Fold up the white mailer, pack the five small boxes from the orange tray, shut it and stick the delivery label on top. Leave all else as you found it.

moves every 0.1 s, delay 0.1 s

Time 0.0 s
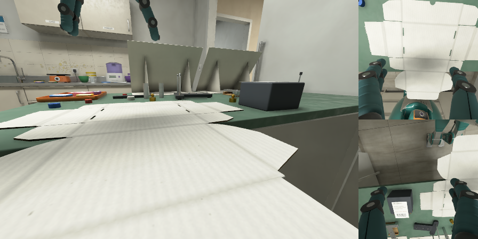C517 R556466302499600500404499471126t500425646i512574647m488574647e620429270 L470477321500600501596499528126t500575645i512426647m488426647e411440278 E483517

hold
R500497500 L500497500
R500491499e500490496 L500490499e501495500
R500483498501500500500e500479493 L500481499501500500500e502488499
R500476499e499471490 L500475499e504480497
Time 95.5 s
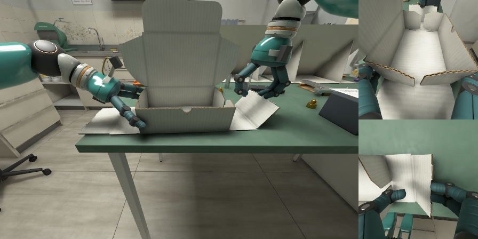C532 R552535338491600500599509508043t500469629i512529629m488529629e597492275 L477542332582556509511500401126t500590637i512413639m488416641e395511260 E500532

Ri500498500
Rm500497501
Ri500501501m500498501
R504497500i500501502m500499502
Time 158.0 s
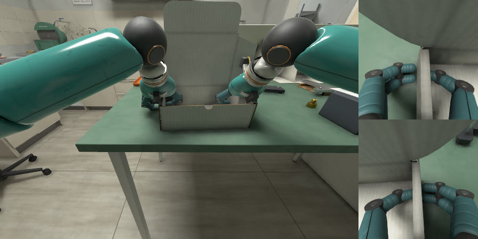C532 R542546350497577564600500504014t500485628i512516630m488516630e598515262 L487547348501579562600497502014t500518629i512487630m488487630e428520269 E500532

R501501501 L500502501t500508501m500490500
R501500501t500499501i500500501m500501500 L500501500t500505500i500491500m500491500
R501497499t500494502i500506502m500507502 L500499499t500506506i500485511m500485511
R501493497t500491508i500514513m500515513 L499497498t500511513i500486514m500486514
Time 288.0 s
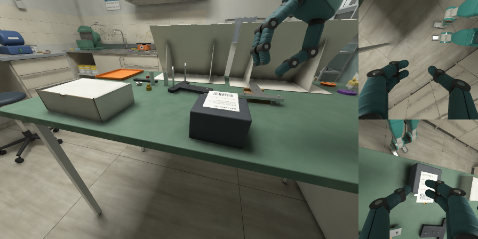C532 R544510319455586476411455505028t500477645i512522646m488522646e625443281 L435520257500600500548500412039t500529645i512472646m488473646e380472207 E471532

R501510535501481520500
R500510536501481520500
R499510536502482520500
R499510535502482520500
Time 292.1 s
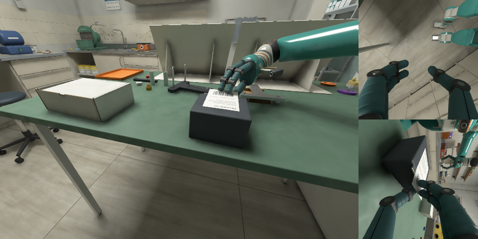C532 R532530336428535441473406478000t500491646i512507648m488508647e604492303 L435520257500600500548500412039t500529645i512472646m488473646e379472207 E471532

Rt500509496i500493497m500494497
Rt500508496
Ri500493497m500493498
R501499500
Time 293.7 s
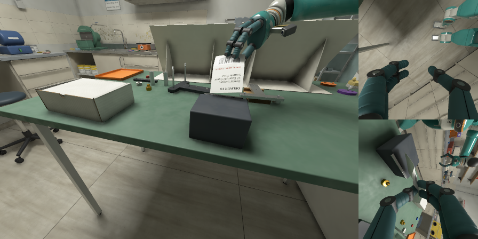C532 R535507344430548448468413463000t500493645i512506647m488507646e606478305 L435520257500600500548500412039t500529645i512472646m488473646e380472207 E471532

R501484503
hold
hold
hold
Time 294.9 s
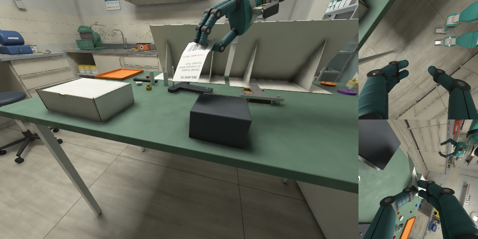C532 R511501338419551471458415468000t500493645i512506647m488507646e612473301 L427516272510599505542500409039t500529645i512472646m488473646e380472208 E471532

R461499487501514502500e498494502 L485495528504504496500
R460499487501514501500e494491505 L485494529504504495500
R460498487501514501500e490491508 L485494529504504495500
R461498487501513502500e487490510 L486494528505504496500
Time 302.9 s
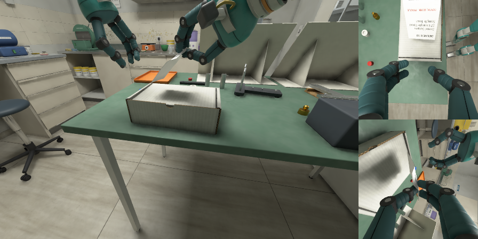C532 R502505334441546567454413519000t500493645i512506647m488507646e608484270 L467511344538592499475509404039t500529645i512472646m488473646e407474282 E500532

R499514501 L524507495500499500500
R503512499500500499500 L524506495
R506512498499500498500 L523506495
R508511498499500497500 L523507494
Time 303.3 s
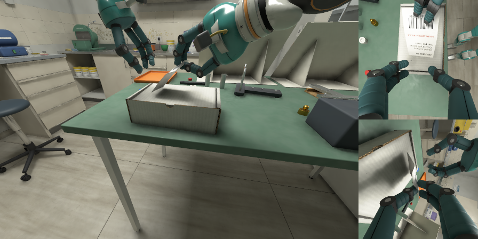C532 R502512335441545567454413518000t500493645i512506647m488507646e608489269 L477514342538592499476509403039t500529645i512472646m488473646e412477283 E500532

R508511498499500496500 L522509494
R508512498499500494500 L516512496
R507512498498500493500 L509514498
R505512499498500493500 L505516499
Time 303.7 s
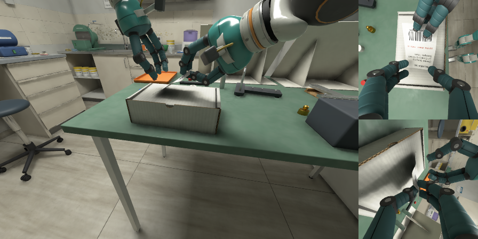C532 R506517334444550566449417520000t500493645i512506647m488507646e609488268 L486518340538592499476509403039t500529645i512472646m488473646e416479284 E500532

R505512499498500492500 L503515499
R503507499 L501510500
R501501500
hold
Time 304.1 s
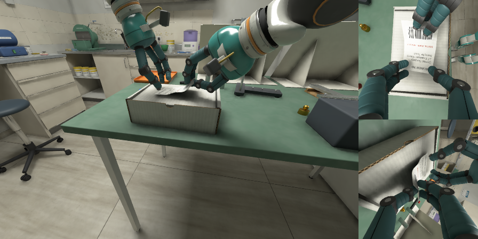C532 R508521333449557564441422521000t500493645i512506647m488507646e609486269 L488524339538592499476509403039t500529645i512472646m488473646e417482284 E500532

hold
L500501500
L502502499
L504504499
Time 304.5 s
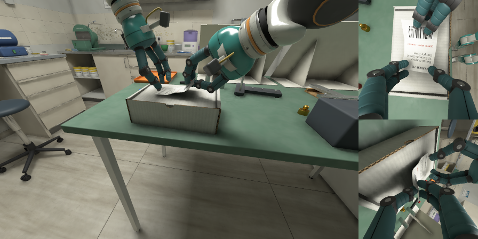C532 R508521333449557564441422522000t500493645i512506647m488507646e609486269 L488524339538592499476509403039t500529645i512472646m488473646e417482284 E500532

L505504499
L504504499
L504504499
L503505499
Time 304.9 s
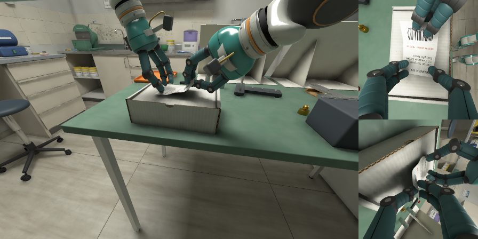C532 R508521333449557564441422522000t500493645i512506647m488507646e609486269 L490526339538592499476509403039t500529645i512472646m488473646e418483284 E500532

L502505500
L500506500e499499500
L500506500
L500500500
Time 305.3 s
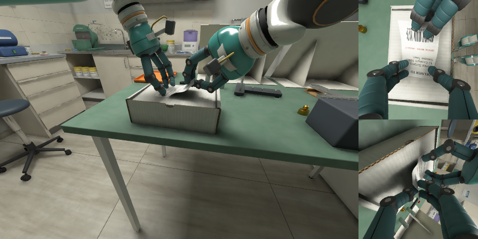C532 R508521333449557564441422522000t500493645i512506647m488507646e609486269 L490527339539592499476509403039t500529645i512472646m488473646e418484284 E500532

Lm500499501
hold
hold
hold
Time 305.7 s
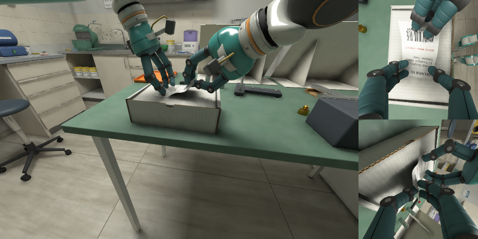C532 R508521333449557564441422522000t500493645i512506647m488507646e609487269 L490527339538592499476509403039t500529645i512472646m488473646e418483284 E500532

hold
L499501500
L499503500
L500505500
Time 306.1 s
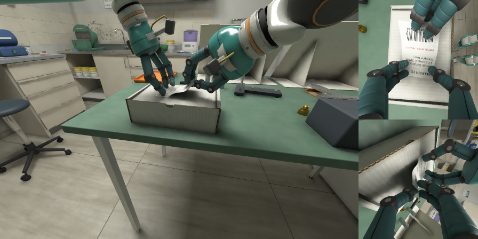C532 R508521333449557564441422522000t500493645i512506647m488507646e609486269 L490527339538592499476509403039t500529645i512472646m488473647e418483284 E500532

L500507500m500498501
L499508500
hold
L499509500
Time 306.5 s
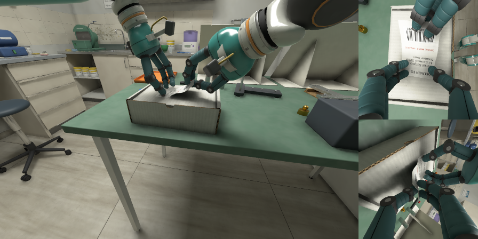C532 R508522333449557564441422522000t500493645i512506647m488507646e609487269 L490527339539592500476510403039t500529645i512472646m488473646e418484284 E500532

hold
Lm500497501
hold
hold
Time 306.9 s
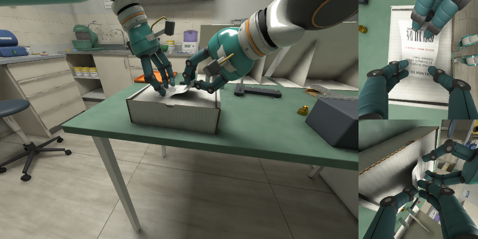C532 R508522333449557564441422522000t500493645i512506647m488507646e609487269 L490527339539592500476510403039t500529645i512472646m488472646e418484284 E500532

Rt500504498i500497498m500497499
Rt500501500i500499500m500499500 Lt500501501
R500499501t500498500i500502500m500502500 Lm500497502
Rt500497500i500503500m500503500
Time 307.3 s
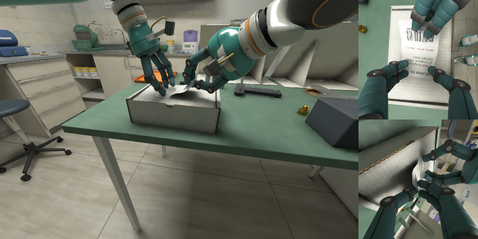C532 R508522333449557564441422522000t500493645i512506647m488507646e609487269 L490527339539592500476510403039t500529645i512472646m488472646e418484284 E500532

Rt500496500i500504500m500504500
Rt500491500i500509500m500508500
Rt500483500i500515500m500514500
Rt500482499m500512500
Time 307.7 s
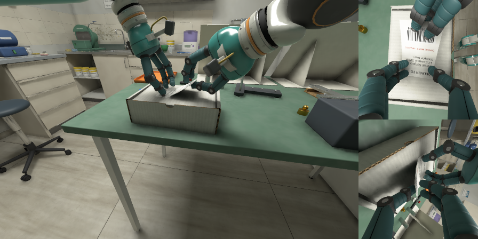C532 R508521333449557564441422522009t500486645i512512647m488512646e609487269 L490527339539592500476510403039t500529646i512472646m488472646e418484284 E500532

Rt500485499
Rt500491499
R502499501
Rt500499500 Lm500496502
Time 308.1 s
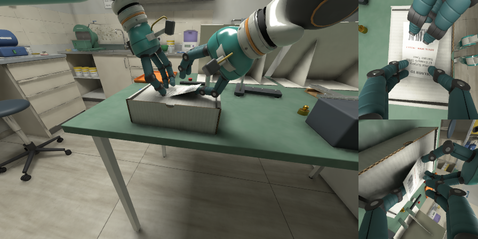C532 R507521333449557564441422521036t500469645i512523647m488522646e609487269 L491527339539592500476510403039t500529646i512472646m488473646e418484284 E500532

Rt500501500
R502499501t500503500 Lt500502500
R502499501t500504500
Rt500504500
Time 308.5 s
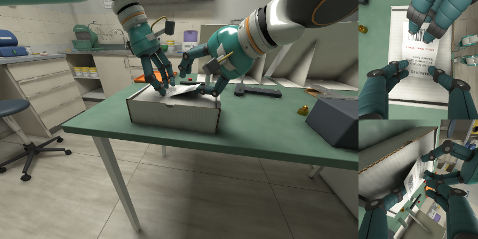C532 R507521333449557564441422521035t500471645i512523647m488523646e609487269 L490527339539592500476510403039t500529645i512472646m488473647e418484284 E500532

Rt500504500 Lm500495501
R501499500t500503500
Rt500503500 Lm500494502
R501499501
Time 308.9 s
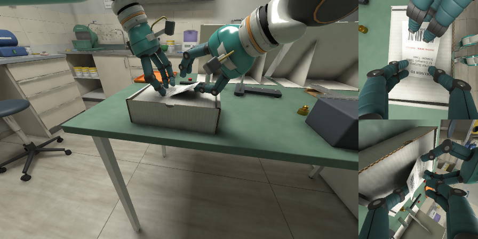C532 R508521333449557565441422521031t500475645i512523647m488523646e609486269 L490527339539592500476510403039t500529645i512472646m488473646e418484284 E500532

hold
Rt500501500 Lt500502501
Lm500494502
L499510500
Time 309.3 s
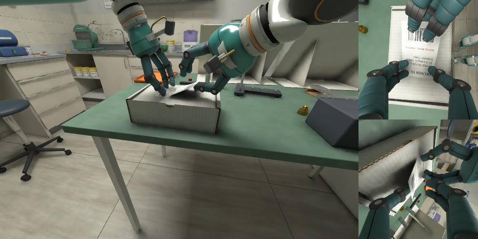C532 R508520333449557565441422522029t500476645i512523647m488523646e609486269 L490527339539592500476510403039t500529645i512472646m488473646e418484284 E500532

hold
R501501501t500499500
R504501500 Lt500502501m500493502
R506500499
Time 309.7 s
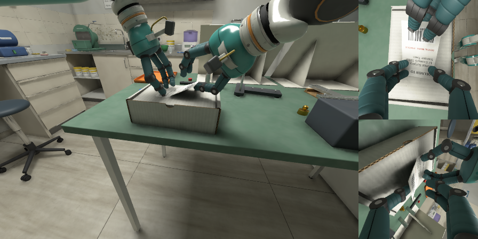C532 R508520333449557564441422522029t500476645i512523647m488523646e609486269 L490527339539592500476510403039t500529645i512472646m488473646e418484284 E500532

R500500501
L499510500
hold
hold
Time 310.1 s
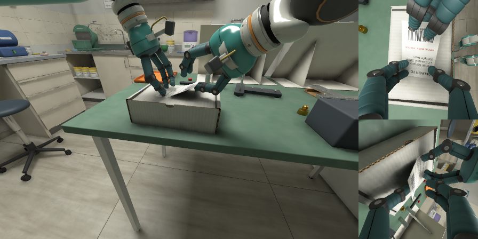C532 R508520333449557565441422522030t500476645i512523647m488523646e609486269 L490527339539592500476510403039t500529645i512472646m488472646e418484284 E500532

hold
Lm500493502
hold
hold
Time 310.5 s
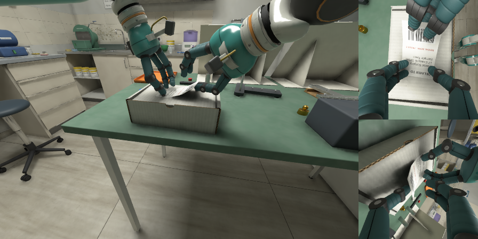C532 R508520333449557565441422522030t500476645i512523647m488523646e609486269 L490527339539592500476510403039t500529646i512472646m488472646e418484284 E500532

R501500501
R503500500
R505500500
R505501500 Lt500503501
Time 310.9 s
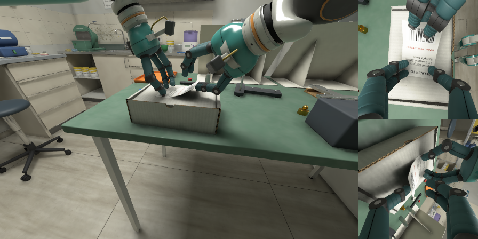C532 R509520333449557565441422522030t500476645i512523647m488523646e610486269 L490527339539592500476510403039t500529646i512472646m488472646e418484284 E500532

R505501500
R505501499 Lm500492502
R506500500
R506500500
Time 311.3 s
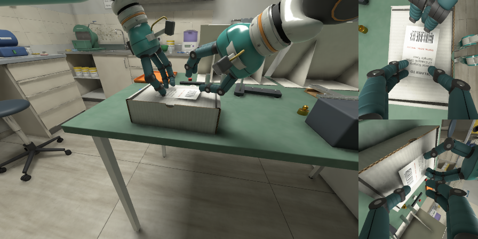C532 R511520332449557564441422522030t500476645i512523647m488523646e612485267 L490527339539592500476510403039t500529646i512472646m488472646e418484284 E500532

R505501500
R505501500
R505500500
hold
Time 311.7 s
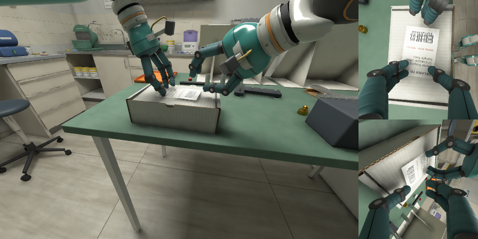C532 R514520332449557565441422521030t500476645i512523647m488523646e614484266 L490527339539592500476510403039t500529646i512472646m488472646e418484284 E500532

R501501501
Lt500504501
hold
R500501501
hold
hold
R500502502
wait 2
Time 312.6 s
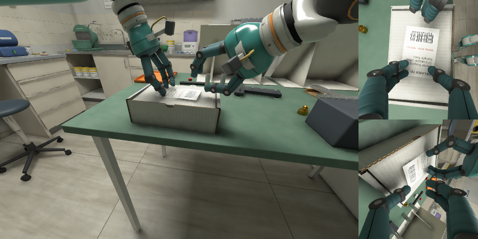C532 R514520332449557565441422522030t500476645i512523647m488523646e614484265 L490527339539592500476510403039t500529646i512472646m488472646e418484284 E500532

R501499501
R509493499
R519486496
R524484492498501500500
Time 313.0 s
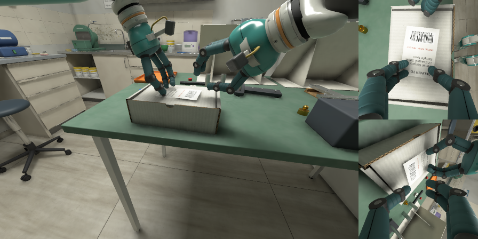C532 R516519331449557565441422521030t500476645i512523647m488523646e616483264 L491527339539592500476510403039t500529646i512472646m488472646e418484284 E500532

R523487488496503499500 L499508500
R521491485491508498500 L499503500t500505500m500491502
R520493482486513498500 L499497499
R520495479483516497500 L501492500t500502500m500492502
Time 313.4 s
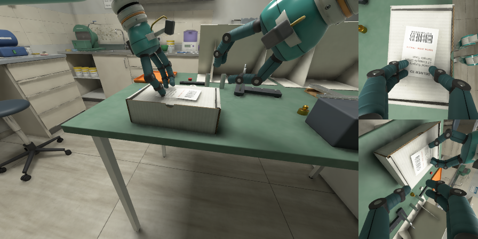C532 R527513325455564563442426534030t500476645i512523647m488523646e623474258 L490527339538592500476509403043t500532646i512472646m488470647e418484284 E500532

R520497477482516496500 L504489499500501502500t500498500m500499500
R520498476482516497500 L508492498500503508500t500496500m500506499
R520499475482516497500 L513497497500504515500m500507498
R520499476482516497500 L517500497501504518500m500506498
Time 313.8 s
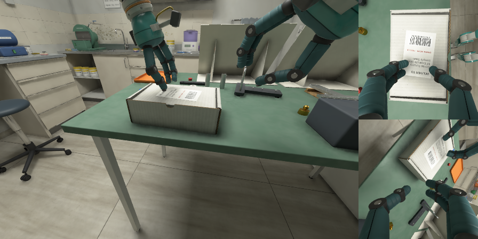C532 R537511314473580553451441565030t500476645i512523647m488523646e624467257 L492523338531595499473507404043t500531646i512472646m488467648e421480286 E500532

R520499477482516497500 L517501496501504519500
R520499477482516496500 L513503497501503515500m500502500
R521499477483516496500e500486498 L509505498501502511500
R520499477483516497500 L504509498501501507500
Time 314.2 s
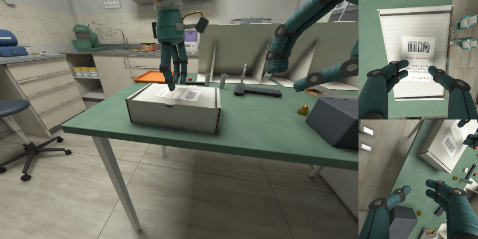C532 R545511305486592537465460585030t500476645i512523647m488523646e624461256 L498524337508600499467502406040t500529646i512472646m488471646e436474289 E500532

R520498477482516497500 L503510499501500505500
R520498477482516497500 L501507500500500503500
R519499479484515497500
R515500483487512498500
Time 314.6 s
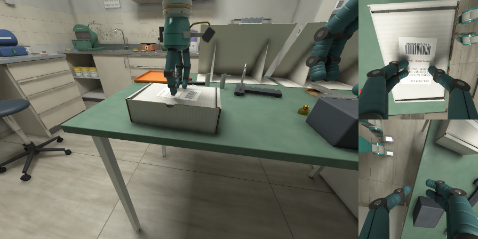C532 R555510292497599512489488599030t500476645i512523647m488523646e625457254 L499527336500600500466500406040t500529646i512472646m488472647e441474289 E500532

R511500488490508498500
R506500493494504499500
hold
hold
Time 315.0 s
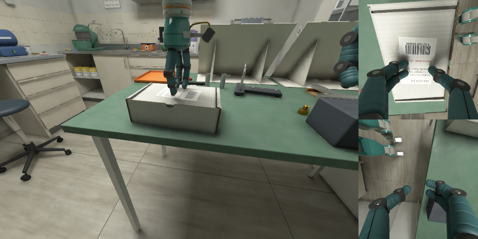C532 R559510287500600500500500600030t500476645i512523647m488523646e626456252 L499527336500600500466500406040t500529646i512472646m488472647e441474289 E500532

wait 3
L500501500
hold
hold
L500503500
L500505500
L500507499
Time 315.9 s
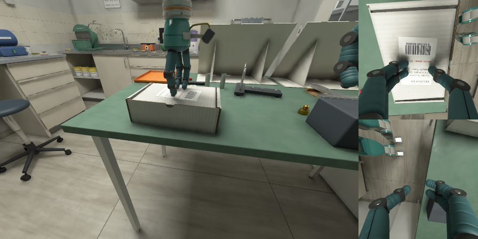C532 R559510287500600500500500600030t500476645i512523647m488523646e626456252 L499527336500600500466500406040t500529646i512472646m488472647e441474289 E500532

L500508499
L500509499
L500509499
Li500499501m500499501
